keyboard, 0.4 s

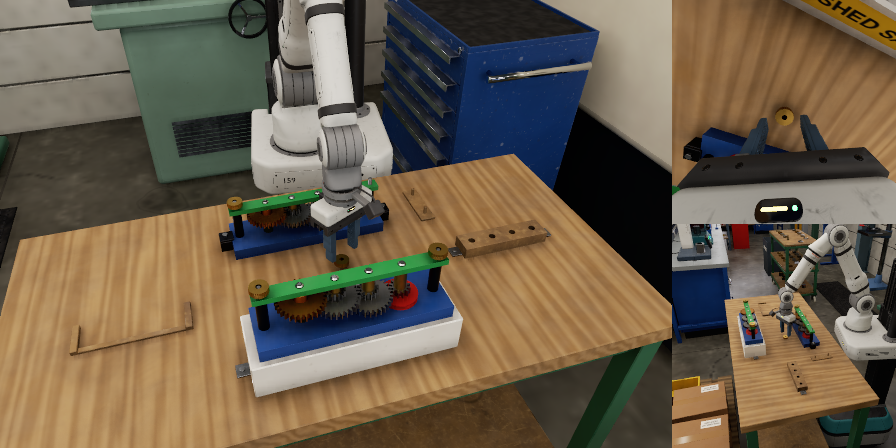R 5 680 766, 0 100 0, -73 0 -68, 46. Base. Camera 724, -1 63 78, 100 1 0

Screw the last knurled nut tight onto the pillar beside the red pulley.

> a1 f8
